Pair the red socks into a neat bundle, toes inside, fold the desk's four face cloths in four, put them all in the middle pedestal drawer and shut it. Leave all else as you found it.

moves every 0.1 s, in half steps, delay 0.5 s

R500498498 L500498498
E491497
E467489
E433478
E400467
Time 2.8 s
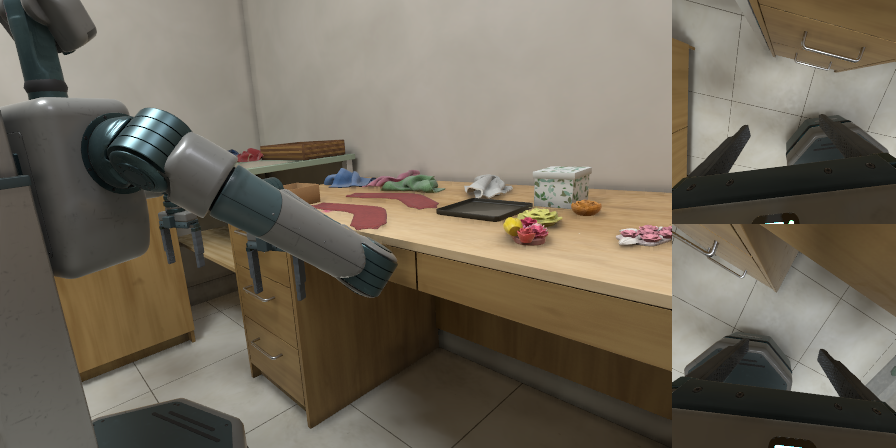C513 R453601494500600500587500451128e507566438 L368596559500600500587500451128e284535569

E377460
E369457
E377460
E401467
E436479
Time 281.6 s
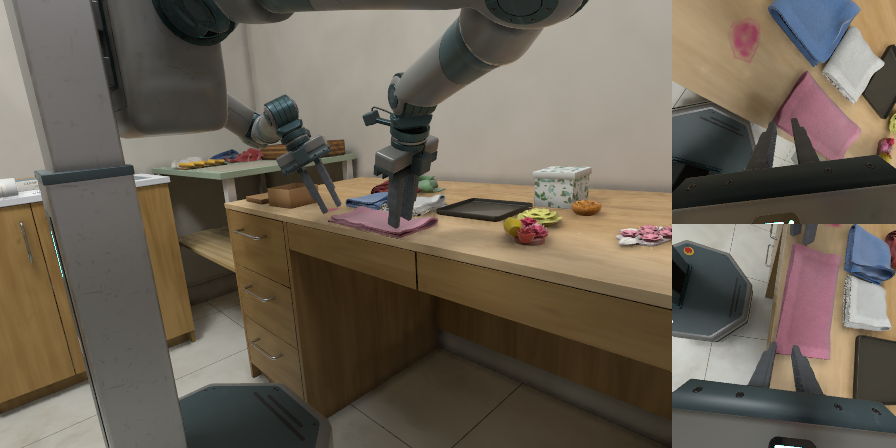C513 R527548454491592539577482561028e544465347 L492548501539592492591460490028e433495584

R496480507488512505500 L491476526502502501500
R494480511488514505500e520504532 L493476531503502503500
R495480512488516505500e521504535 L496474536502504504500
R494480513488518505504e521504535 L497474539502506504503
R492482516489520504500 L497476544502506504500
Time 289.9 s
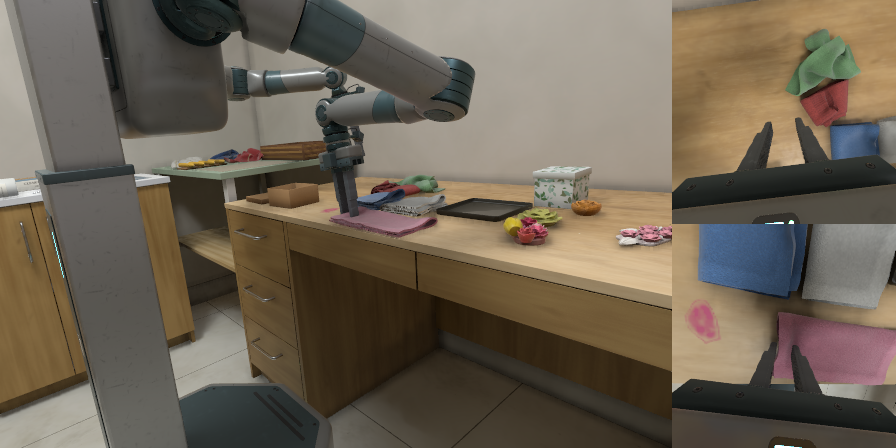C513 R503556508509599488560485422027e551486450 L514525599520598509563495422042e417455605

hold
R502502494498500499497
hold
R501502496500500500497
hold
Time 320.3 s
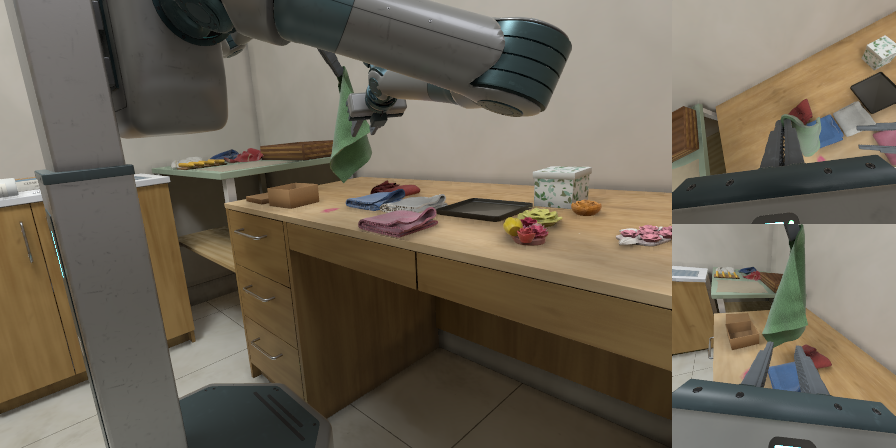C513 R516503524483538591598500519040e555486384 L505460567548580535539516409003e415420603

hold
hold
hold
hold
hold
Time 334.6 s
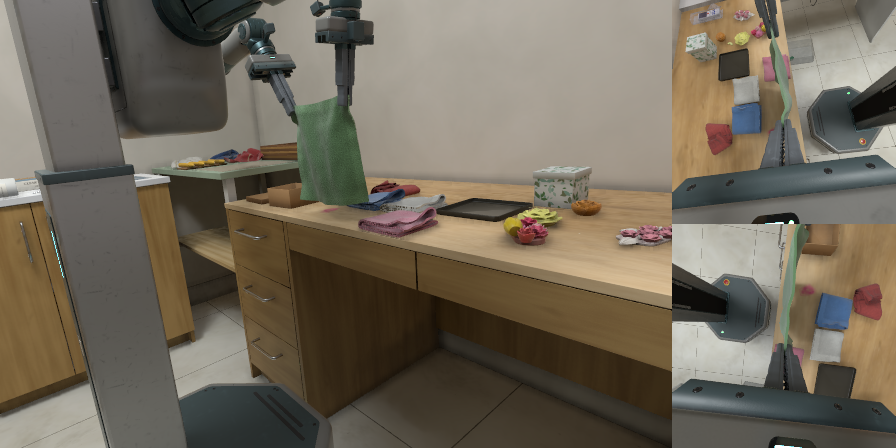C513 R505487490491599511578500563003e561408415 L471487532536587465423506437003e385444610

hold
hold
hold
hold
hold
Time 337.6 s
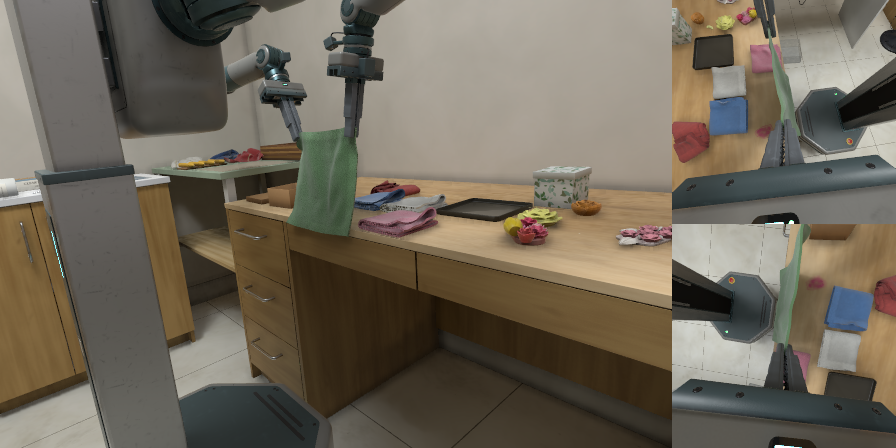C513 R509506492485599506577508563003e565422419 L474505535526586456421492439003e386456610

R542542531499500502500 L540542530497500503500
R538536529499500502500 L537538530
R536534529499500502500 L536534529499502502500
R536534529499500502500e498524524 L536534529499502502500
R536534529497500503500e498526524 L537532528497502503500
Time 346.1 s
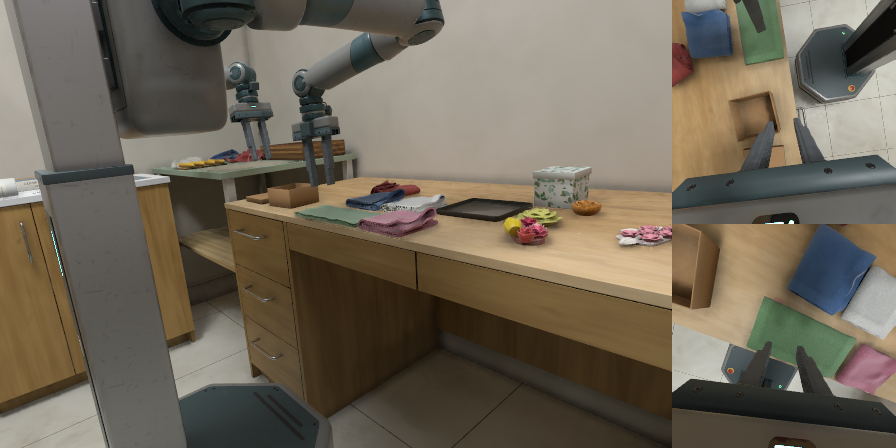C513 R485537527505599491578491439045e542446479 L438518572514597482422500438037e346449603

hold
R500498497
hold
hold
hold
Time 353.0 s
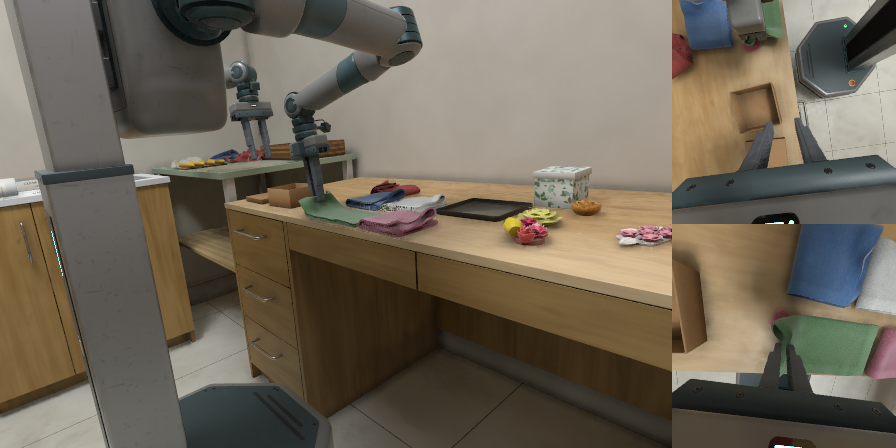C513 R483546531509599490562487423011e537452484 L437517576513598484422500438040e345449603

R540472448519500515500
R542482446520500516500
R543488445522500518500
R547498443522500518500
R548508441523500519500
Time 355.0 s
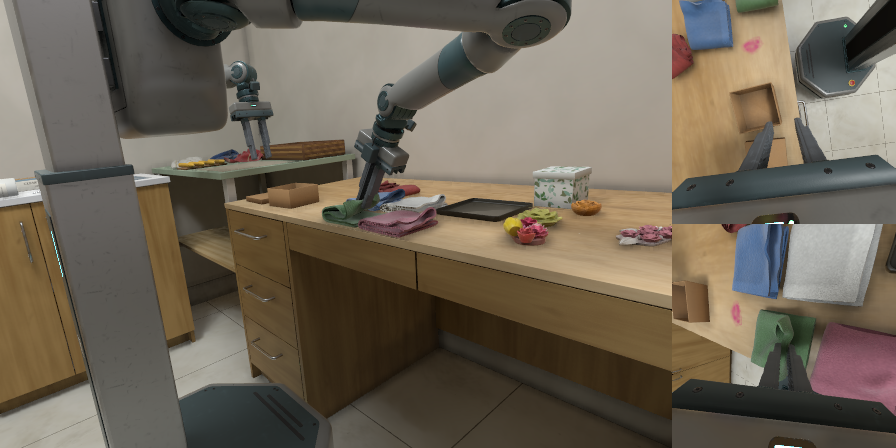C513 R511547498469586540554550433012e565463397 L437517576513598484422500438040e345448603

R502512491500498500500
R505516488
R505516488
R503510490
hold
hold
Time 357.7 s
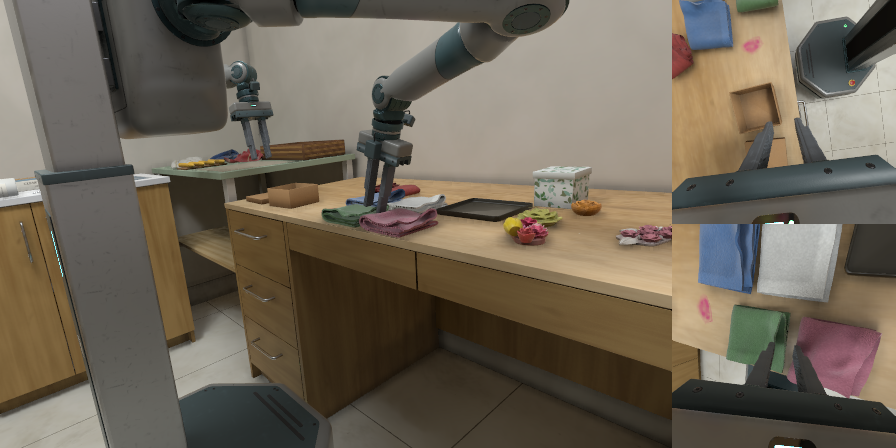C513 R519548488483596521561527425034e566456401 L437517576513598484422500438040e345448603

R544440490494486492496
R552436496495480491500
R560432500495474491497
R566426505495470491500
R565426509495470491500
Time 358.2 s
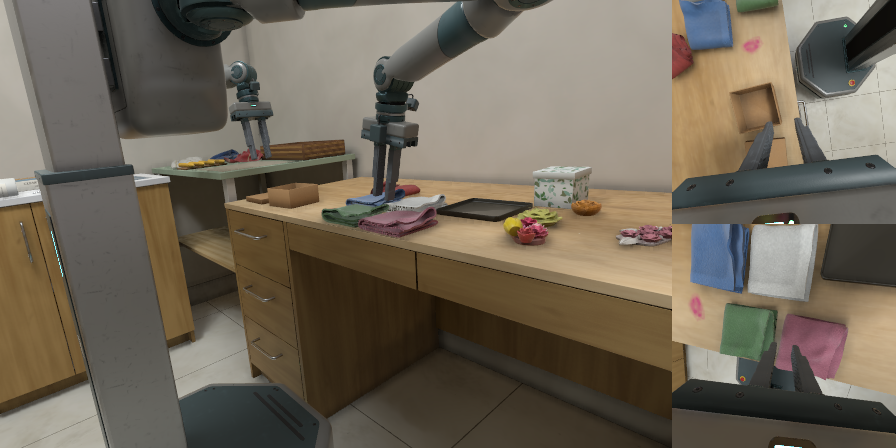C513 R524538482488598515563519425027e567447399 L437517576513598484422500438040e345448603

R546446507495478493500e499462507
R524470502
hold
hold
hold
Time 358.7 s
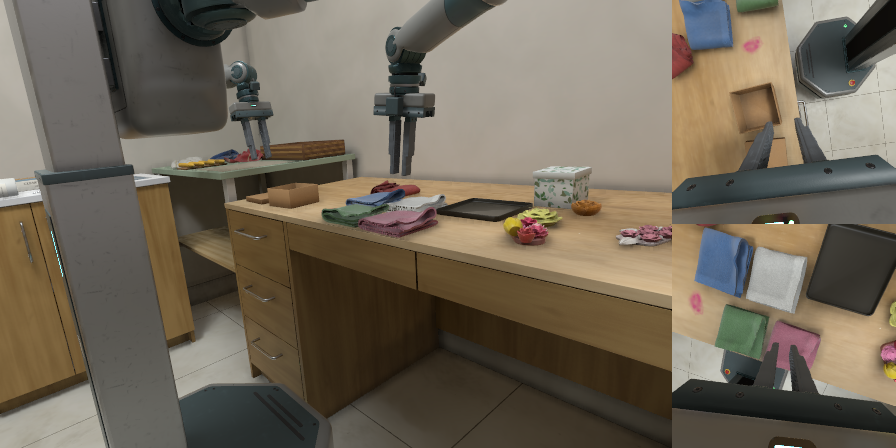C513 R536525482493599509576511436020e566438397 L437517576513598484422500438040e345448603

hold
hold
B498497500
B494487502
B488473504
L500494490503500500500 B482460505
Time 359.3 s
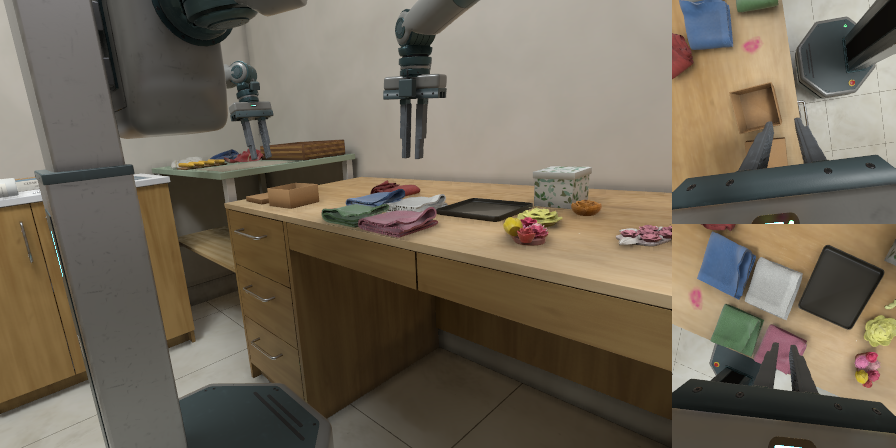C513 R541519483494600507581509442020e566435398 L437517576513598484422500438040e345448603

B477452506
B476448507
B476448507
B478453506
B482462505
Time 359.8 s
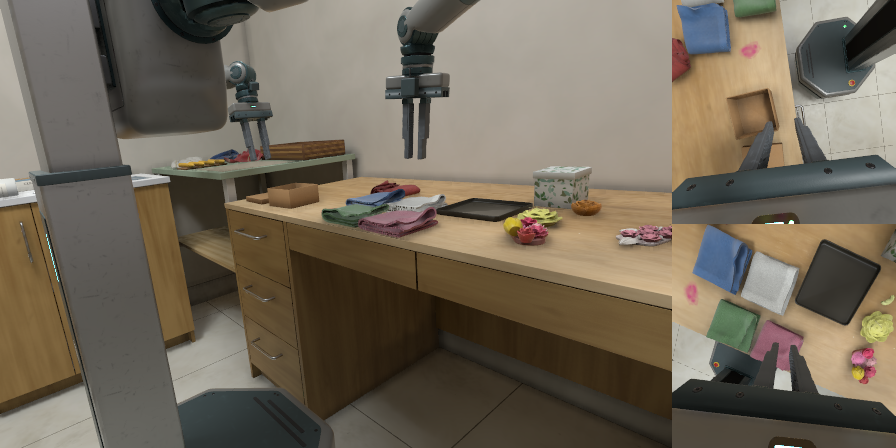C513 R543519474494600506581508442020e570435388 L438518566513598483423500437040e347448591

B488474504
B495488502
hold
hold
hold
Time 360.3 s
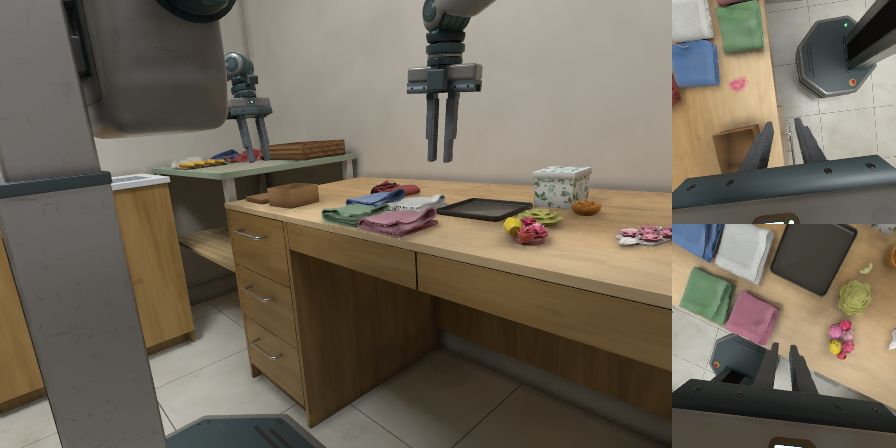C513 R550520448494600507583509444020e578435365 L443517538513598485424500435040e350448562

hold
hold
hold
hold
hold
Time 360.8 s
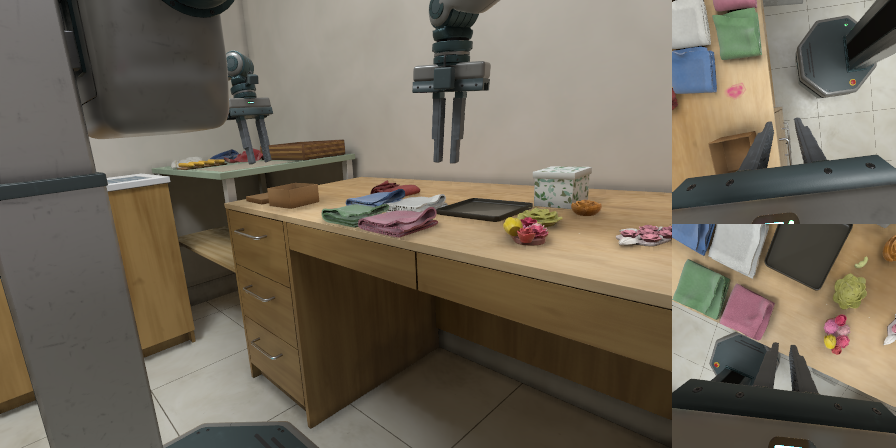C513 R550520447494600506583508445020e579435363 L443518536513598484424500435040e350448559

hold
hold
hold
L472526502504502501503
L442556508509504502504
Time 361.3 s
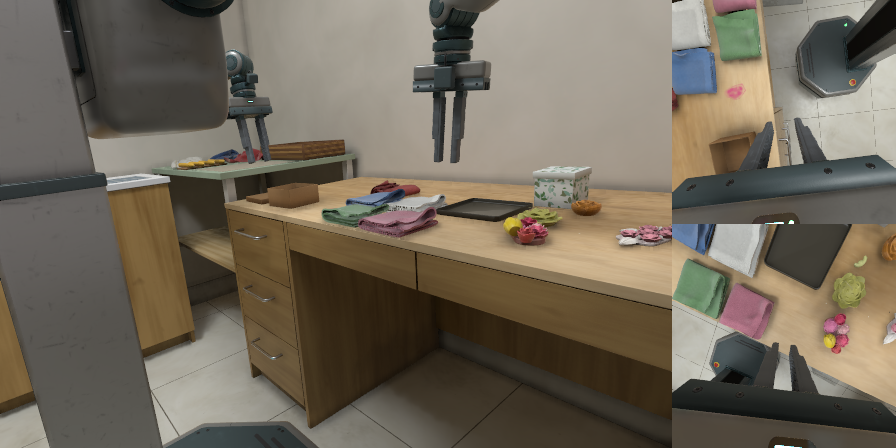C513 R550519446494600506583509445020e579435362 L443517535513598485424500435040e350448559

L421578511513504501500
L418582511516504500500
L424584513517502499500
L431584514517502499500
L439584518517500496500
L444584518518500495500
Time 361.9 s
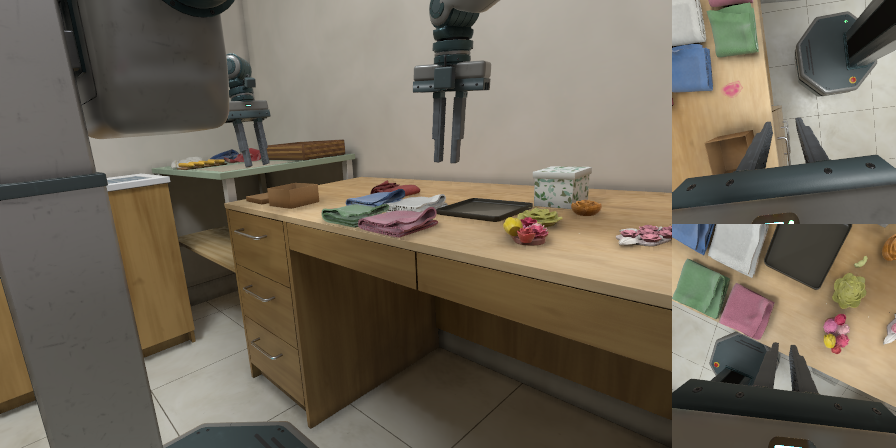C513 R550520446494600506583509445020e579435362 L438523536512598487423501436044e344449556

L449584519518500492500
L450584517521498492500
L453584517521498489500
L456584517522498487500
L459584520523498486500
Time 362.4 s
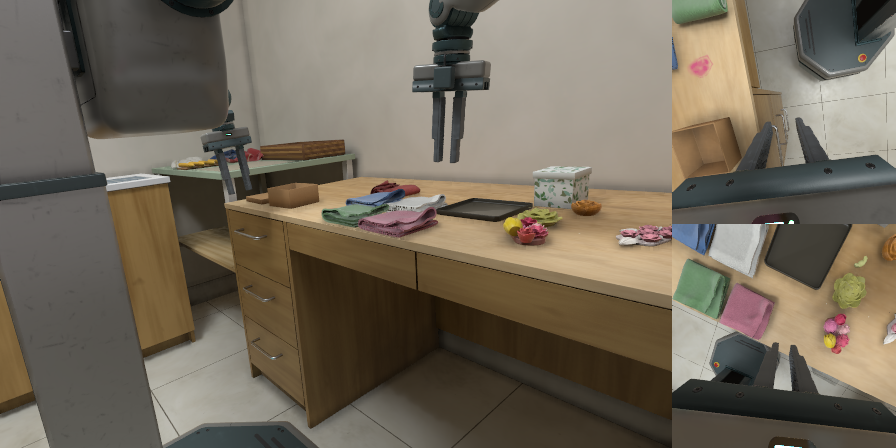C513 R550519446494600506583509445020e579435362 L423541540514599499423510437044e332449548

L462586519523498483500
L467588519522500482500
L470590519521500479500
L476590521521500479500
L477592523520500477500
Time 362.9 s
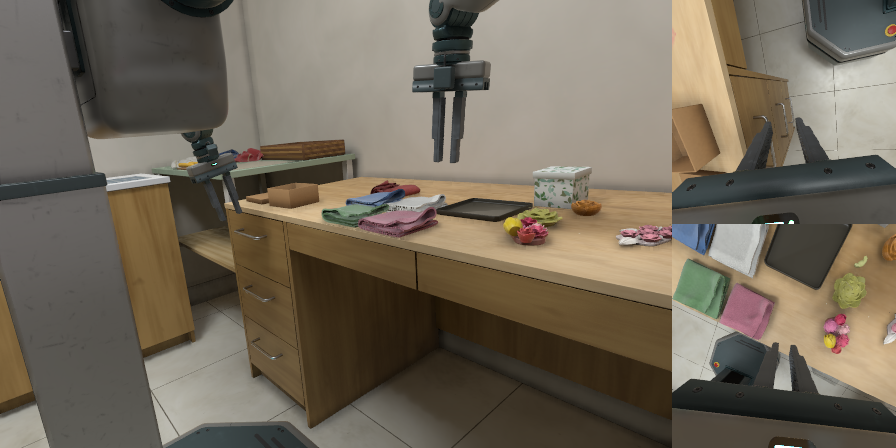C513 R550519446494600506583509445020e579435362 L413560544521597513425525439044e328450545

L480594523521500476500e536564516
L483598522521500476500
L486598522522502474500
L490600523522502472500
L491602522524500470500
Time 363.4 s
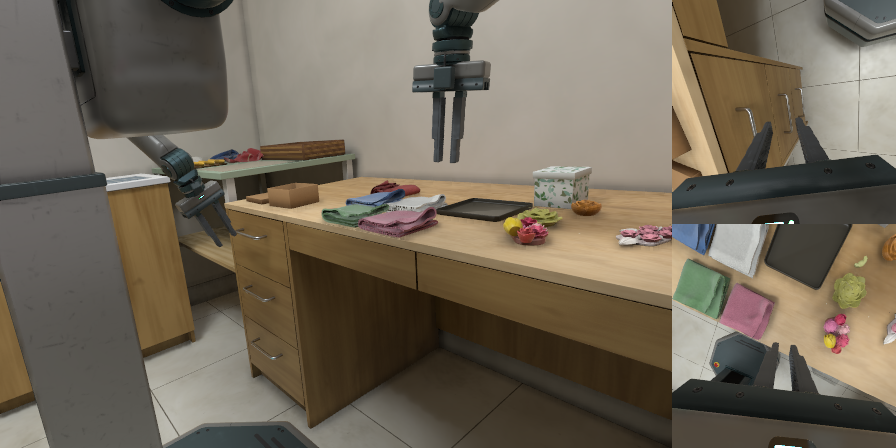C513 R550519446494600506583509445020e579435362 L407579549534590528430544443044e330457546

L494604522524500470500e550630480
L497606521525500469500e557642468
L501600523524500470500
L501570514517500478500
L502534507
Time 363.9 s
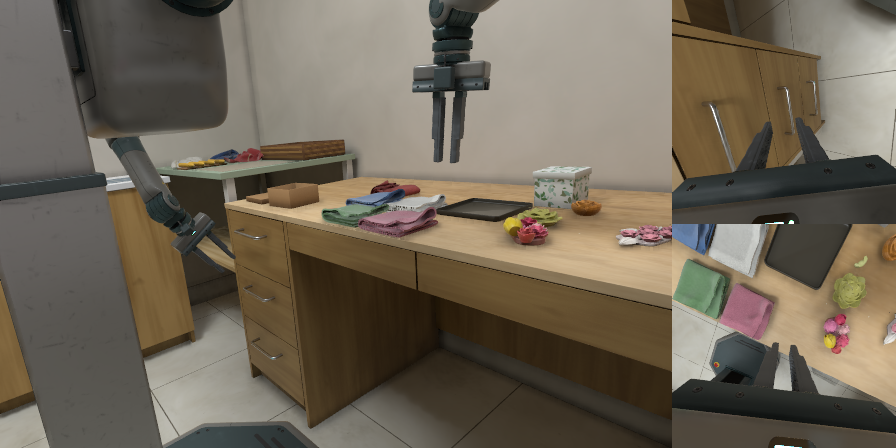C513 R550519446494600506583509445020e579435362 L403601555550577541440564452044e339476547

hold
hold
hold
hold
hold
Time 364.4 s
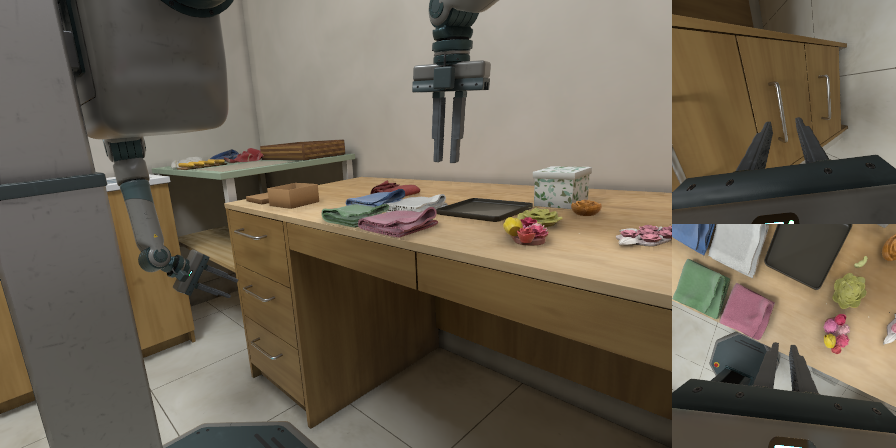C513 R550519446494600506583508445020e579435362 L403621559564558550455582463044e348500540

L499498502
hold
hold
hold
L521510516502500501494
L542522531502500501486
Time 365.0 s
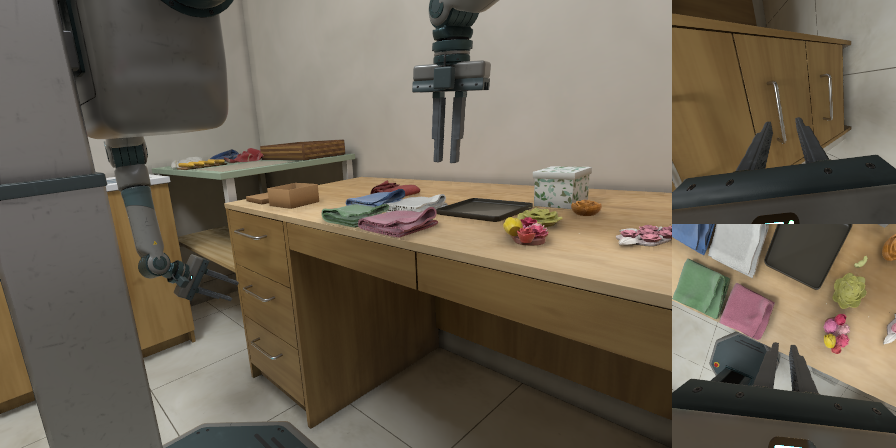C513 R550519446494600506583508445020e579435362 L403622559564557551456582464044e348500540

L556530542
L554532542
L546530535
L539528529
L533526526
L530524524e537524498
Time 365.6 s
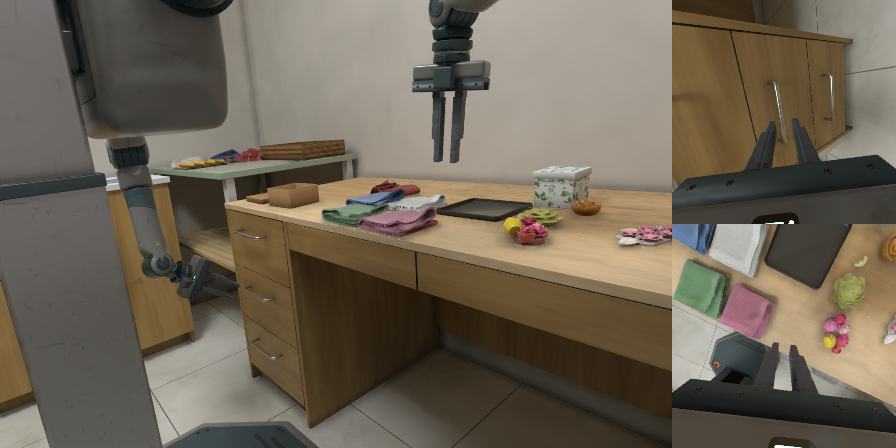C513 R550519446494600506583508445020e579435362 L407624563564557552455582464030e352503540

L523520520
L518514513
hold
L504502501
hold
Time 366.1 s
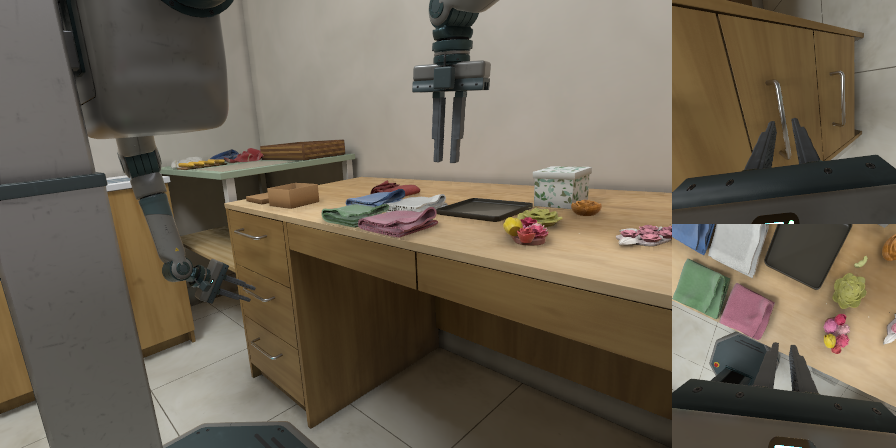C513 R550519446494600506583508445020e579435362 L416631570564557551455582464030e359509539

hold
L500498500500500500470
hold
hold
hold
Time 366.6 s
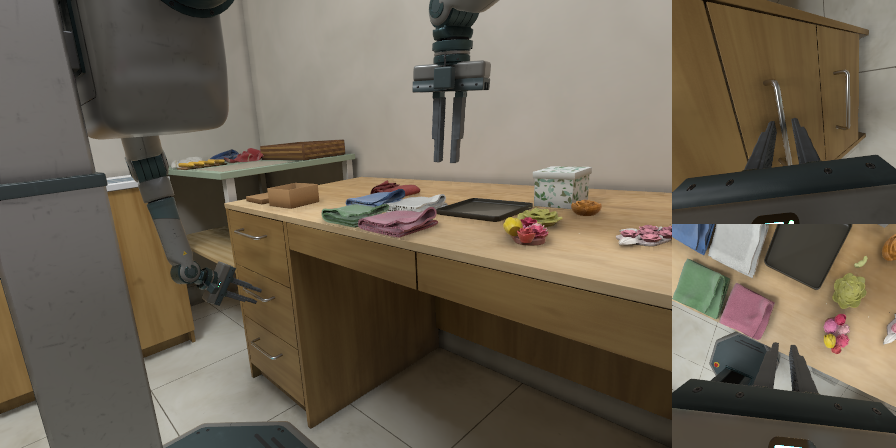C513 R550519446494600506583508445020e579435362 L419633572564557552455582464030e362511539

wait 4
L497498497
L492498493
L489498491
L485500487
L483500485
L482500484
L482500484
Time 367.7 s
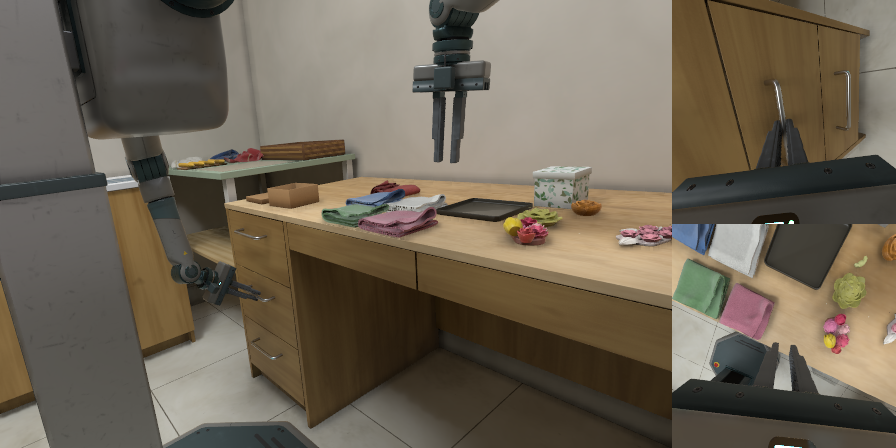C513 R550520446494600506583509445020e579435362 L419633572564557552456582464010e362511539

L482500484
L483500485500502503500
L483500485
L483500485
L482500484
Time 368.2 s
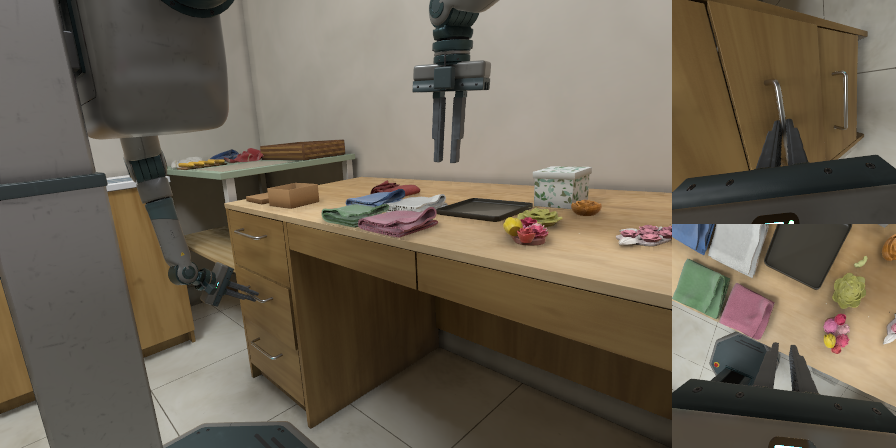C513 R550519446494600506583509445020e579435362 L417633571564557552456582464010e361511538

L483500485
L486500488
hold
hold
hold
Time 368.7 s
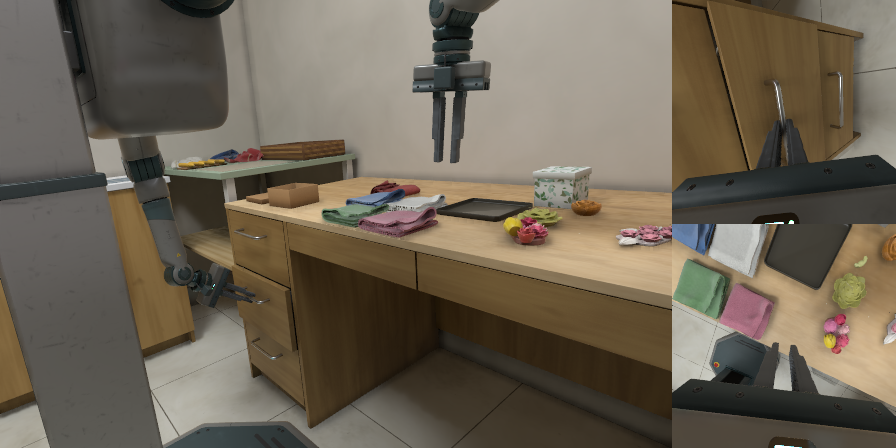C513 R550519446494600506583509445020e579435362 L415633569564557552456582464010e359511537

L491500492
L485500487
L477502480502502504500
L471502475
L464502471
L458502466
L452502461
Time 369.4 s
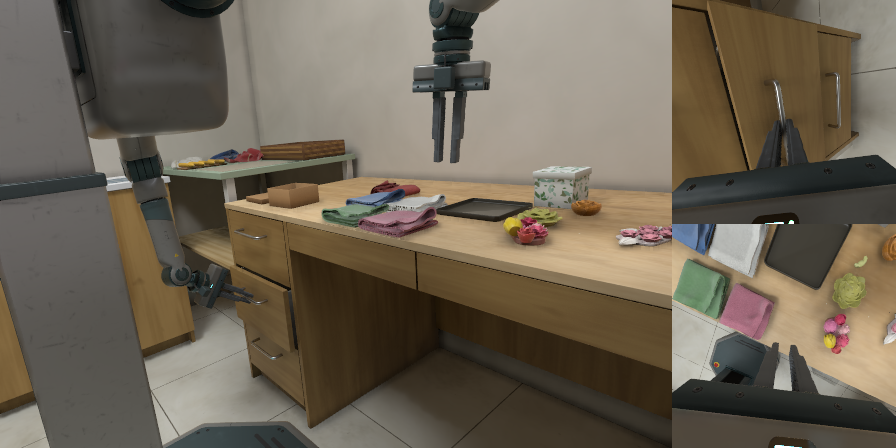C513 R550519446494600506583509445020e579435362 L414633568564557552456582464010e358511537

L445502454
L439502449
L430502444502502501500
L425502440
L422502437
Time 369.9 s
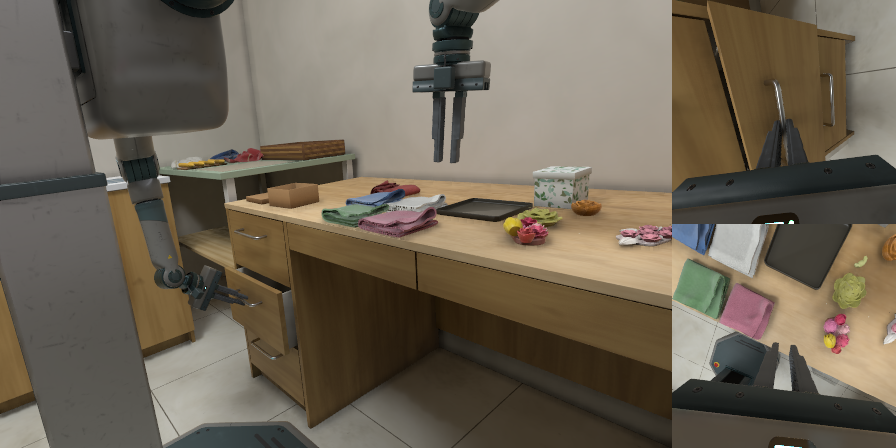C513 R550519446494600506583509445020e579435362 L408633563564557552456582464010e355511535

L422502437
L422502437
L424502438
L427502441
L433502446
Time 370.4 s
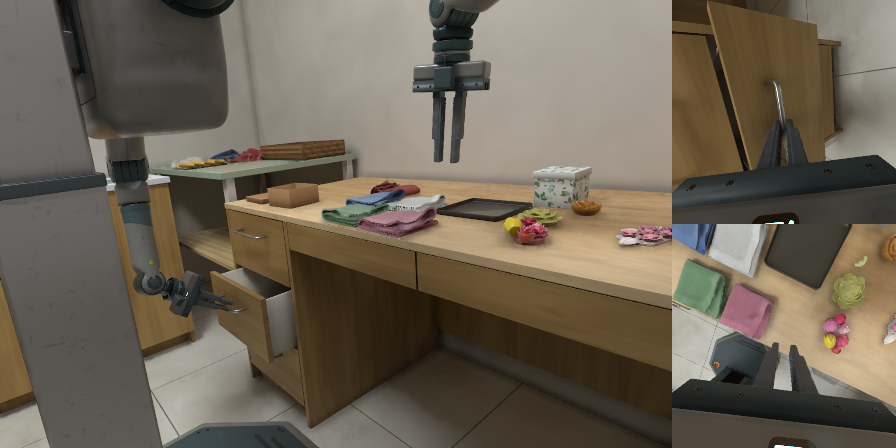C513 R550519446494600506583509445020e579435362 L396633553564557552456582464010e349511531

L439502451
L446502458499500502500
L454502465
L461502471
L467502477
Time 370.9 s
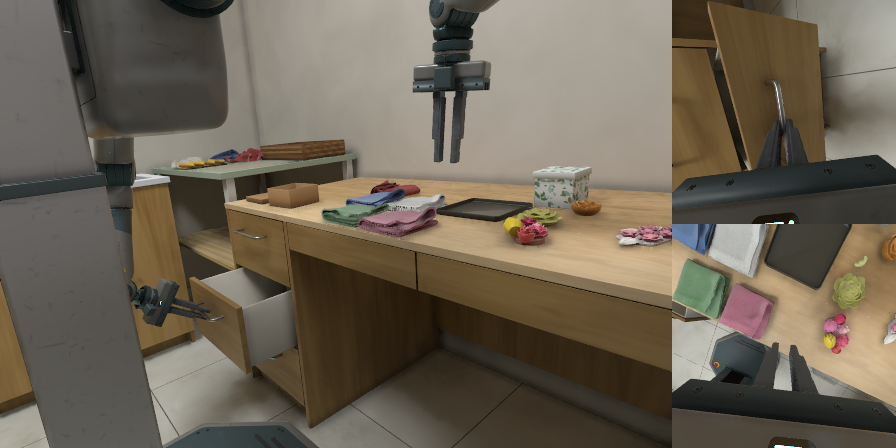C513 R550519446494600506583509445020e579435362 L382633542564556552457583464010e342513525

L472502481
L479502487
hold
hold
hold
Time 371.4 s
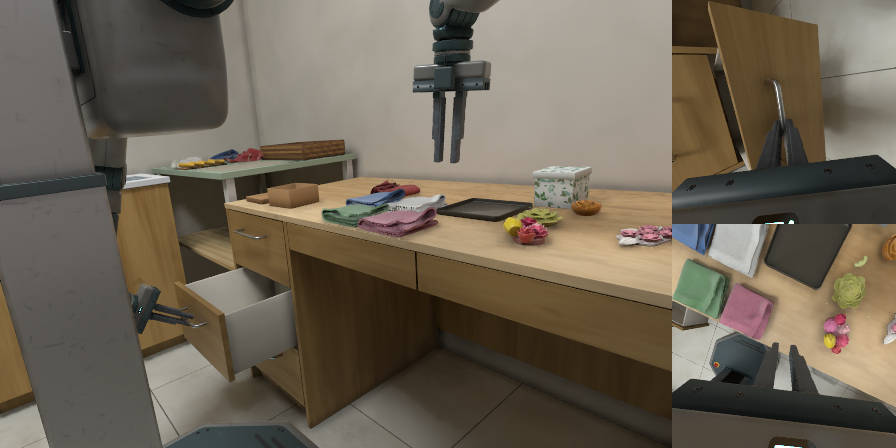C513 R550520446494600506583509445020e579435362 L373633534564556552457583464010e339514521

L490502496
L487502494
L484502491
L481502488
L481502488
L481502488
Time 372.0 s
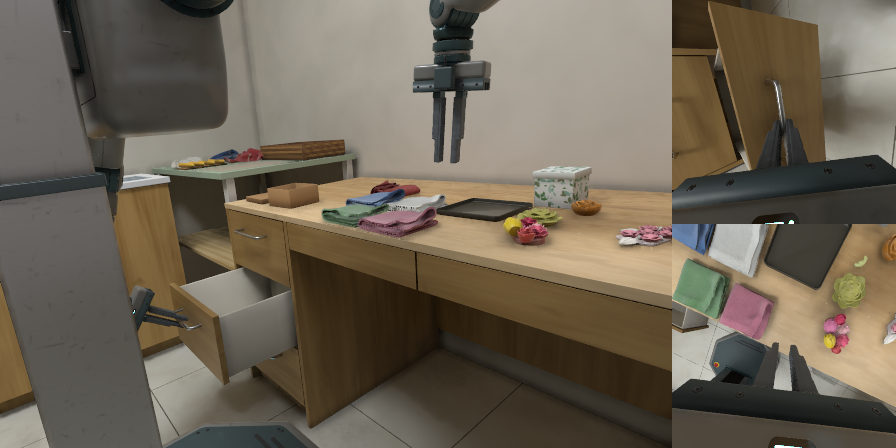C513 R550520446494600506583509445020e579435362 L371633533564556552457583464010e339515520

L481502488
L481502488
L479502487
L479502487
L481502488
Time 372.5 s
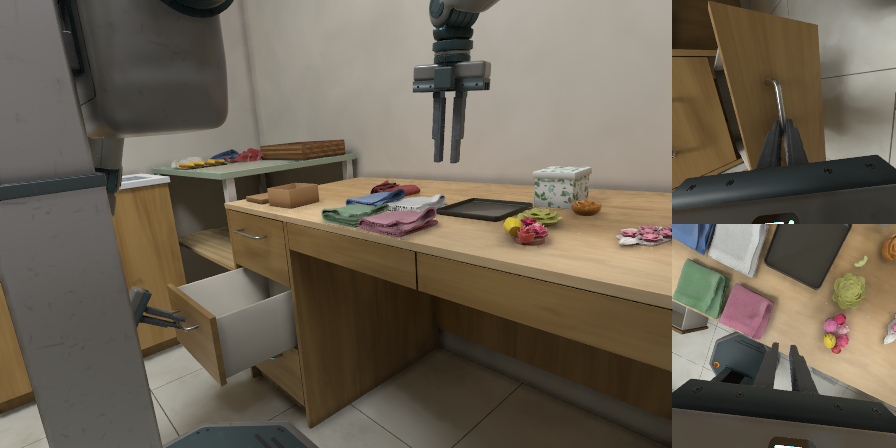C513 R550520446494600506583509445020e579435362 L369633531564556552457583464010e338515519

L481502488
L481502488
L481502488
L481502488
L481502488
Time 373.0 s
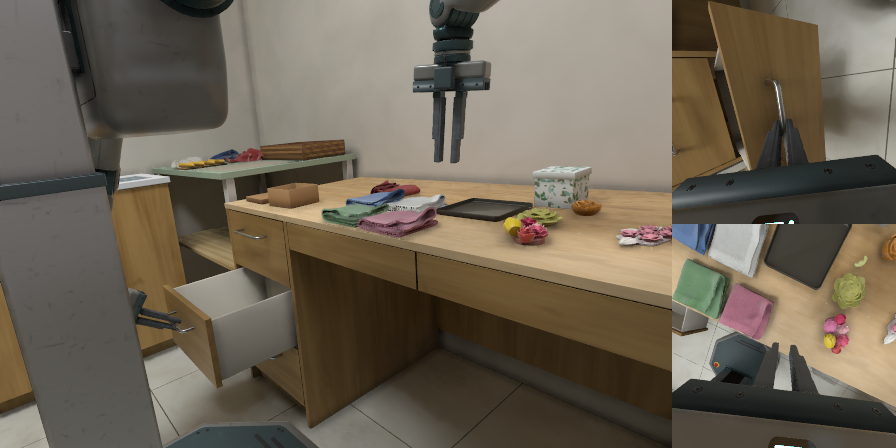C513 R550520446494600506583509445020e579435362 L366633529564556552457583464010e337515518

L479502487
L479502487
L481502488
L478502486
L475502483
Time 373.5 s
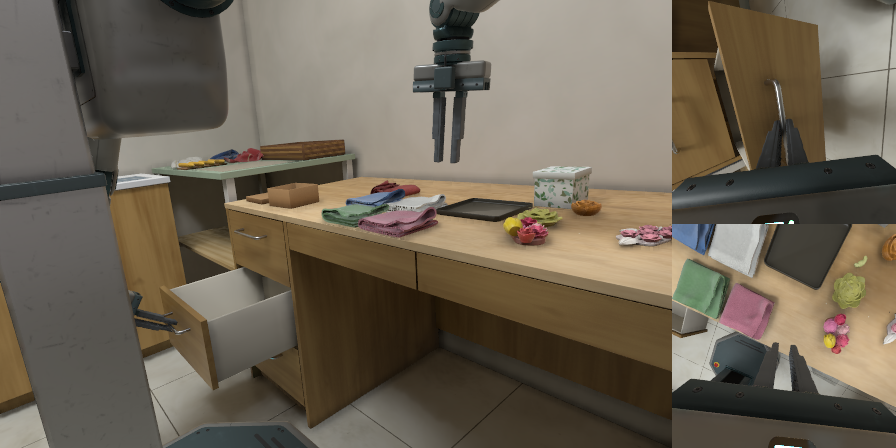C513 R550520446494600506583509445020e579435362 L364633527564556552457583464010e336516516

L472502481
L498500499500500500500
hold
hold
hold
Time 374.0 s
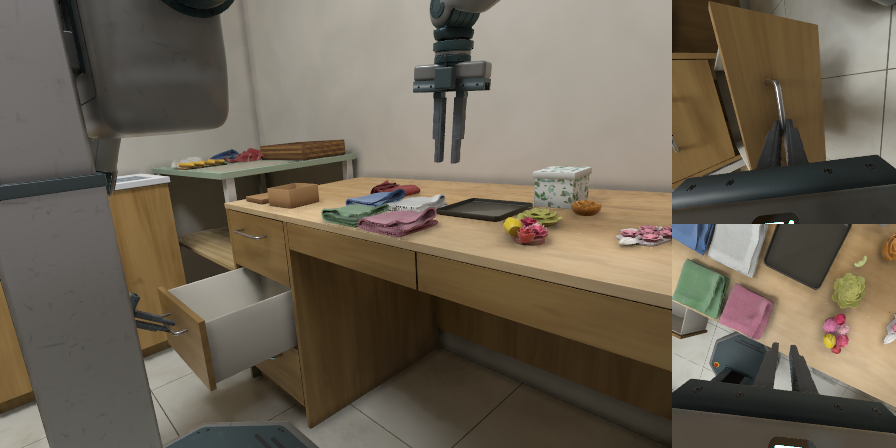C513 R551520446494600506583509444020e579435362 L363633526565556552457583464010e336516515

hold
L500498500500500500500 B500500500
hold
hold
hold
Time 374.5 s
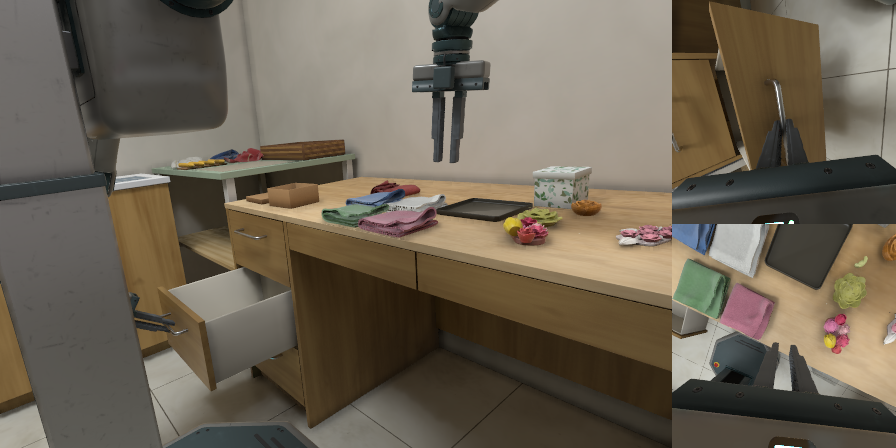C513 R550519446494600506583508445020e579435363 L363633526565555552458583465010e336516515

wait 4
L500498500500500500510
L500498500500500500505
hold
hold
L501500499500500500515
hold
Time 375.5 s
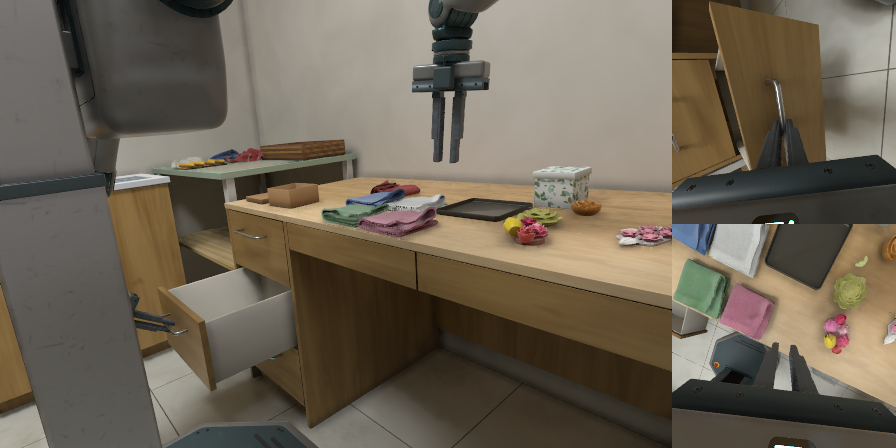C513 R550519446494600506583508445020e579435363 L363633526565555552458583465015e336516515

hold
L499498499
L497496497
L487492488
L475484480
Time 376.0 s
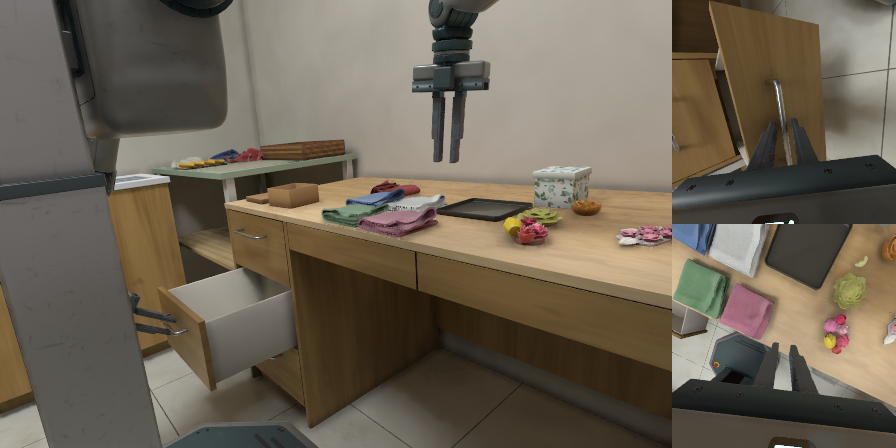C513 R550519446494600506583508445020e579435363 L363633527565555552457583464030e336516515

L464472471
R499498499500500500496 L460460467500500500504
R496500507500502500500 L470442468
R491502522499504499497 L481426470499500501503
R484506542499508499500 L497408470
R478510561497510497497 L508396467501502501503
